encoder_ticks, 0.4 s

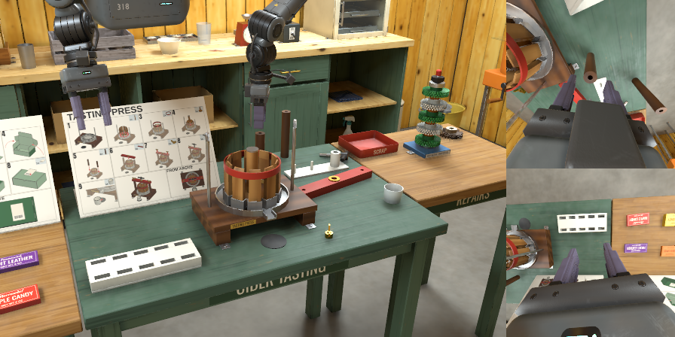R joints 115 56 -123 116 -63 -10 -33, 506 -300 1126, 34 -1 -94, 0 -100 1, 47. L joints 96 45 -123 121 -62 -10 33, 366 227 989, -1 0 -100, -78 62 0, 53. Torso joints 718. Base. Camera 1603 -569 1518, -77 48 -42, 53 85 1
3355,2686,650,3373,1332,1932,1674,47,3137,2564,645,3422,1338,1930,2425,53,718,0,0,2048

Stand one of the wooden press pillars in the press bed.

3356,2685,650,3373,1332,1932,1674,47,3071,2548,629,3370,1389,1880,2385,53,718,0,0,2048
